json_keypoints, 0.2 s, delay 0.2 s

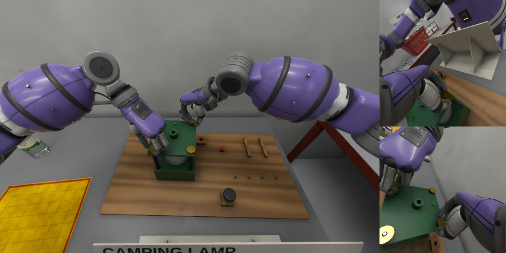R 528 -7 937, 0 0 -100, 65 76 0, 22, tips 14 28 124, 24 65 125, 6 64 125, -10 43 56. L 422 108 938, 0 0 -100, 50 87 0, 21, tips 19 -28 124, 24 -65 125, 6 -63 124, -10 -43 56. Base. Head 0 47. Camera 174 0 1288, 68 0 -73, 0 -100 0
{"right": {"points": [528.5, -7.1, 1056.8, 514.5, -23.0, 936.9, 541.7, 8.5, 936.8], "thumb": [13.9, 27.9, 124.2], "index": [23.5, 64.7, 125.1], "middle": [6.3, 64.1, 124.7], "ring": [-9.9, 42.9, 55.7]}, "left": {"points": [422.1, 107.8, 1058.0, 432.1, 125.2, 937.9, 411.8, 89.9, 938.1], "thumb": [18.8, -28.4, 124.0], "index": [24.1, -65.3, 125.0], "middle": [5.5, -62.8, 124.1], "ring": [-9.9, -42.7, 55.6]}, "base": [0.0, 0.0, 0.000], "head": [0.002, 0.820]}

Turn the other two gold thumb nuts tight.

{"right": {"points": [529.4, -8.0, 1056.6, 530.0, -29.5, 936.7, 528.2, 12.6, 936.5], "thumb": [13.5, 27.4, 124.3], "index": [23.6, 65.1, 125.1], "middle": [6.3, 64.0, 124.5], "ring": [-9.8, 42.6, 56.0]}, "left": {"points": [421.1, 111.3, 1057.4, 419.8, 129.2, 936.8, 422.3, 86.6, 938.0], "thumb": [19.0, -28.2, 123.9], "index": [24.1, -66.5, 125.0], "middle": [5.5, -64.0, 124.1], "ring": [-9.9, -42.3, 55.6]}}
